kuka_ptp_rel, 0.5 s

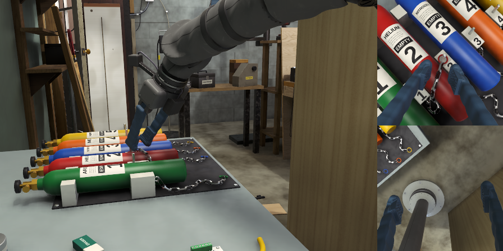R joints 134 -11 115 98 21 88 104, 440 -501 1142, 0 0 -100, -35 -94 0, 124. L joints 86 -4 -108 58 -111 47 -167, 684 -178 884, 41 -40 -82, -70 -71 0, 27. Camera 655 577 1089, -11 -97 -23, -99 11 -2

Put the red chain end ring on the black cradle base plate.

R: PTP_REL {A1 -0.04, A2 0.02, A3 0.01, A4 -0.06, A5 0.00, A6 0.02, A7 0.02}
L: PTP_REL {A1 -1.08, A2 -0.39, A3 -0.28, A4 -0.94, A5 -0.25, A6 -0.80, A7 0.01}
